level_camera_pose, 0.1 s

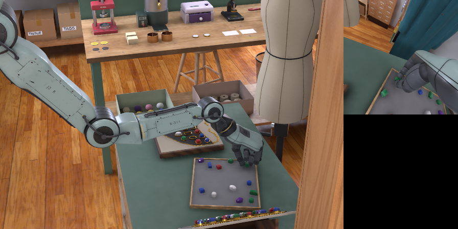R 226 961 1357, 2 99 12, 100 -1 -8, 0, tips 19 41 149, 22 68 150, 8 52 84, -13 49 75. Camera 993, -1 49 87, 100 3 0
R556740589502599512600499492000t500500500i500500500m500500500r500500500

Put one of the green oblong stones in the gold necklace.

R556739589502599512600499492000t501504499i501497499
